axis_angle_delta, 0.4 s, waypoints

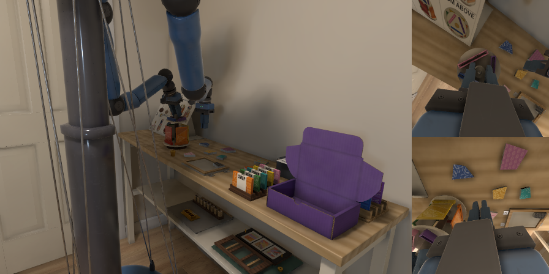R 562 49 973, 0 0 -100, -10 -99 0, 7. L 514 203 1027, 43 5 -90, 10 -100 -1, 25. Base. Camera -573 -799 1253, 78 58 -23, 60 -80 2

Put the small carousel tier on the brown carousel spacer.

right position: 0.0 0.0 -0.1; gripper: 4.2
left position: 0.0 0.0 -1.4; rotation: -0.95 -0.29 0.07 0.5; gripper: 3.6
base: 0.0 0.1 0.0
